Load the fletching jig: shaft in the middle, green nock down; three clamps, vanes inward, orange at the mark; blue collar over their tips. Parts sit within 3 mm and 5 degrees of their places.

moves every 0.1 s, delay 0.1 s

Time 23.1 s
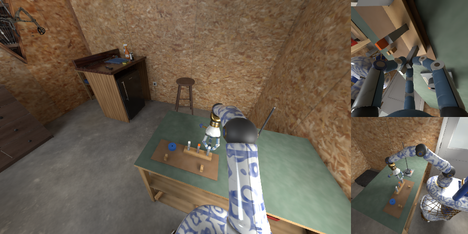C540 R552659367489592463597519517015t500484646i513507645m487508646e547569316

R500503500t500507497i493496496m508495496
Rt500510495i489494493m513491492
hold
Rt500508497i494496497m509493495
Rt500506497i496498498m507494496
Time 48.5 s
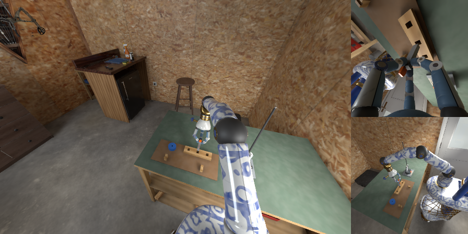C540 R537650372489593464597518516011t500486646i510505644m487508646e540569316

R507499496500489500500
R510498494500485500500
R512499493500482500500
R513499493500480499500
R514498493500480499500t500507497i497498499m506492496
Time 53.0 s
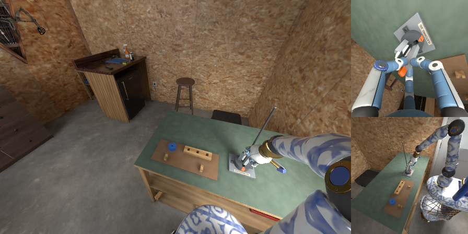C540 R600645340514592537402519489010t500486646i509505644m487507646e556537263

R503507504500497500500t499507497i500499500m507492496
R500503503
R500501501t499508496
Rt499508496m507492495
hold
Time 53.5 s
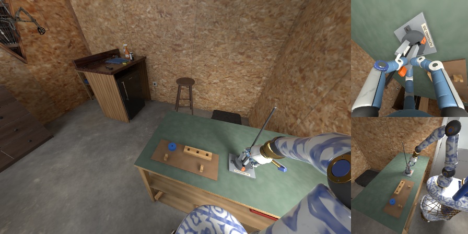C540 R602648342511592538403519483011t500486646i510505645m486507646e560538266

hold
R500501501499500500500
R500502501498499500500
R500505502497499500500
R500507501497499500500
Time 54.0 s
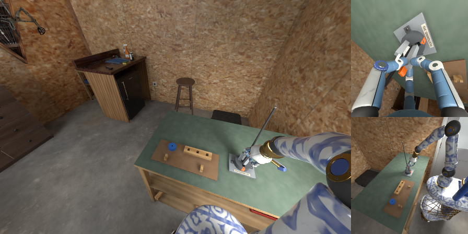C540 R602648342511592537403519482011t500486646i510505645m487507646e560539266

R500508501497499500500
R500508501498499500500
R500509501
R500509500
R500510500
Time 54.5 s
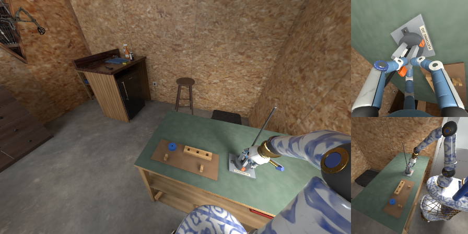C540 R602652342510594533404518480011t500486646i510505645m487507646e563540270

R500510500
R500508500
R500505500
hold
hold
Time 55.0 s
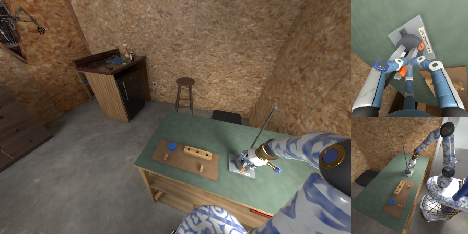C540 R602657342510594533404518480011t500486646i510505645m487507646e565541272

hold
Rt500497501i503502500m497502500
Rt500496502
Rt500495502
Rt500497501i503502500m497501500
Rt500501499i503502499m497502499
Rt500503499i503502500m497502500
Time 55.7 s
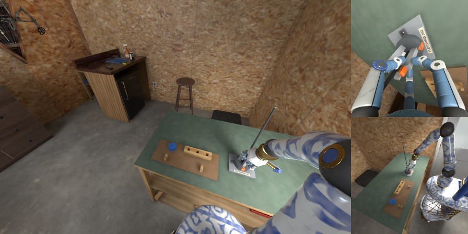C540 R602657342510594533404518480019t500481648i513507644m484509646e565541272

Rt500503499i505503501m496503501
Ri506504502m495503501
Ri506504502m495503501
Ri506504502m495503501
Ri505503501m495503501
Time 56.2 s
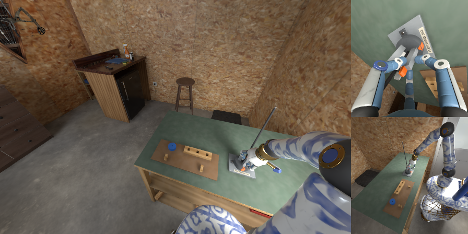C540 R602657342510594533404518480027t500484647i520511646m478513646e565541272

Ri505503501m495503501
Ri505503501m495503501
R501499499i505503501m495503500
R501498498i505503500m496503500
R500493495i504503500m496503500
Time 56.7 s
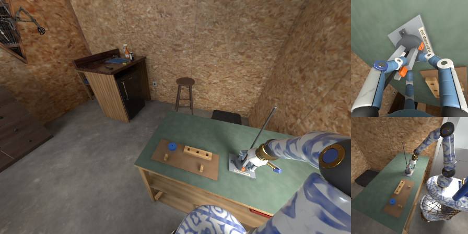C540 R602657342510594533404518480038t500484647i527515647m471517648e565541272

R498489491i504503500m495503500
R493484489500501501500i505503500
R487483490500504502500i505503500m495502500
R476488496499508503500i505503500m495503500
R465495504499512505500i505503500
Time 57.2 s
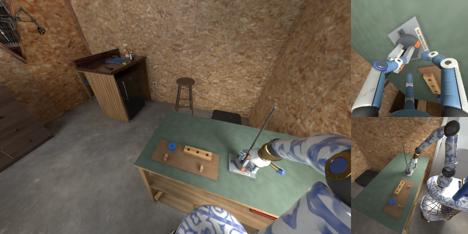C540 R599651338510594533403517482048t500484647i533520647m465520647e559538266

R458501512499516506500i505503500m496503500
R454505516499518507500i505503500m496502499
R452507518499518508500i505502499
R451507519499518508500
R452506518499519508500
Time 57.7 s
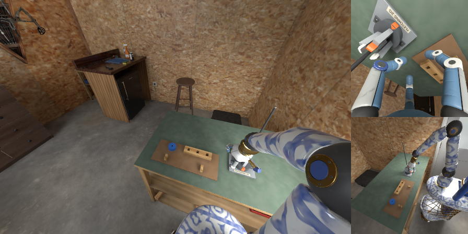C540 R578651344509595529401506510057t500484647i540523647m459524647e552538268

R452507518499519508500
R452507518499519508500
R451507518499519508500
R452507517500519508500
R452507517500518508500
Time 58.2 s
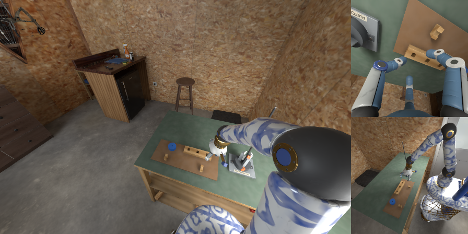C540 R555655352506597525408496539059t500484647i542524646m458524647e547540277

R452506517499518508500
R452506518499518508500
R452507518500519508500
R452507517500519508500
R452506517499518508500
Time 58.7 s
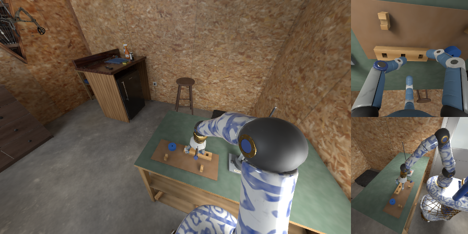C540 R527659363501598522431485570059t500484647i542524646m458524647e538545288

R453506518499518508500
R453507517500518507500
R455508516500517507500
R463512513500514506500
R474516510500510505500
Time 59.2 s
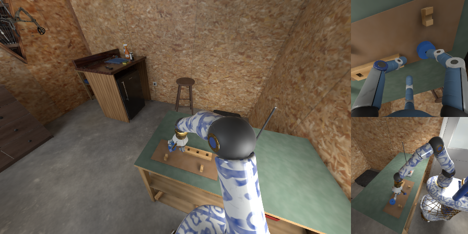C540 R504662371496598521457479588059t500484647i542524646m458524647e526552297

R486516506501506503500
R495513502
R499507500
hold
R500500500
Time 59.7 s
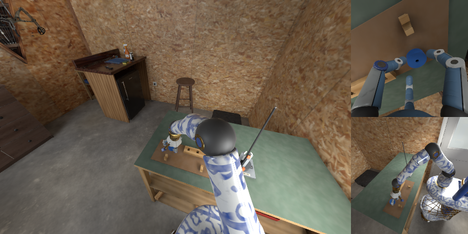C540 R494670374494597522470477593059t500484647i542524646m458524647e521557302

hold
hold
R501502501
R501506502500500501500
R500511503
R500514504
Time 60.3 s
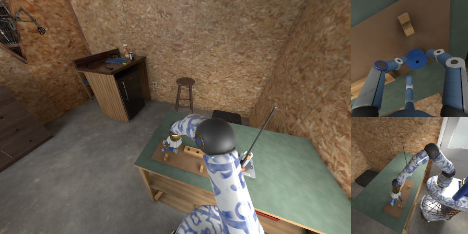C540 R494672375493597522470477593059t500484647i542524646m458524647e522558303

R500514504
R500513503
R500510502
R500507501
hold
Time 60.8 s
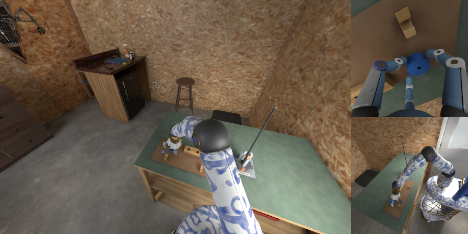C540 R494678377493597522470477593059t500484647i542524646m458524647e521562306

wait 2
Rt500502500i493497500m507496500
hold
Ri494497500
Ri496498500m503498500
Rm502499500
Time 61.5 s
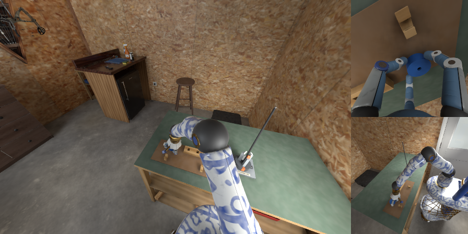C540 R494679377493597522470477592049t500486647i537521646m464521647e521562307

R500500500i498499500
Ri497498500
Rm503499500
Ri496497501
Ri495498501m505499500
hold
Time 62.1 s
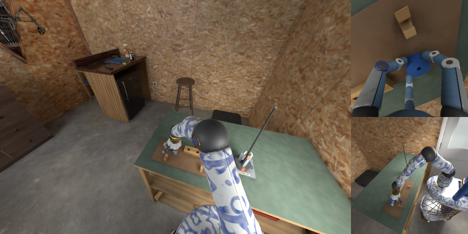C540 R494679377493597522470477592046t500486647i535519647m465520647e520563307

Ri495499499m506499499
R500500500i497501499
R500497500
R500492500
R500483500
R500476500
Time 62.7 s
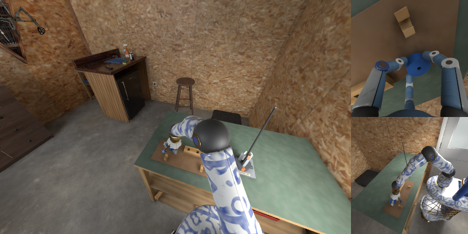C540 R494676377493597522470477592046t500486647i535520647m466520647e521562306

R500477500
R500482500
R500490500
hold
hold
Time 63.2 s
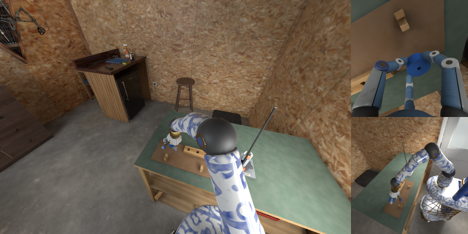C540 R494667377493597522470477592046t500486647i535520647m466520647e522557302

hold
R506494499500501500500
R513487497500502500500
R523476495500504500500
R531467494500505500500
R537461493500506500500
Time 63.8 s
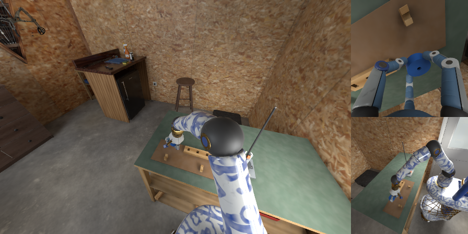C540 R499662376494597523473477593046t500486647i535520647m466520647e525554299

R539459492499507500500
R539458493499507500500
R539459493500507500500
R540459492500507500500
R540458492500506500500
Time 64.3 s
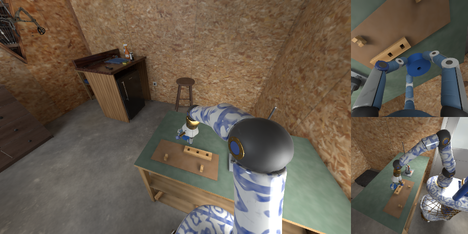C540 R519641372496597523484476596046t500486647i535520647m466520647e535544285

R540458493500506500500
R540459494499507499500
R540459493499507499500
R540459493500506500500
R540459493500506500500
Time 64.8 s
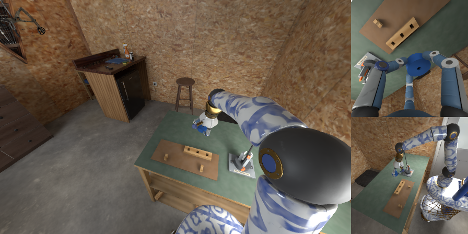C540 R540619368499597524496476597046t500486647i535520647m466520647e542539274

R540460493500507499500
R540461493500507499500
R541460493500507500500
R541461493500506500500
R542462493500506500500
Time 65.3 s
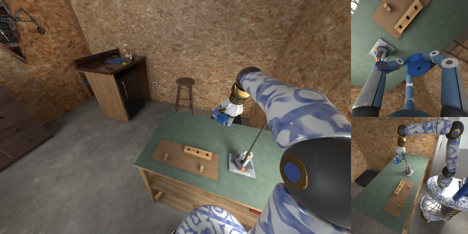C540 R562598364501597524508476597046t500486647i535520647m466520647e545537269

R542461492500507499500
R542462492500507499500
R542462492500506500500
R543463493500506500500
R544464493500507499500
